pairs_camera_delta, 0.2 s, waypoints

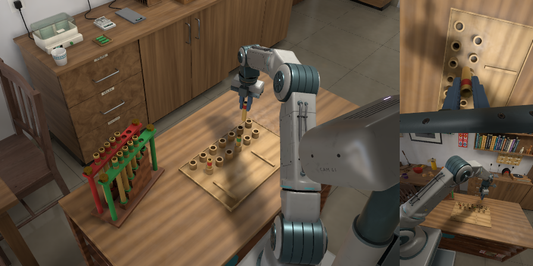R 171 -100 1444, 0 72 69, 88 33 -34, 16. Base. Camera 1119, 0 -72 -69

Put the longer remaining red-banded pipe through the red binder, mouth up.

position x=-135 y=+3 z=-79 rotation rx=+0.0 ry=+0.0 rz=+0.1 grip=-6 | base forward=+0 left=+0 turn_left=+0.0
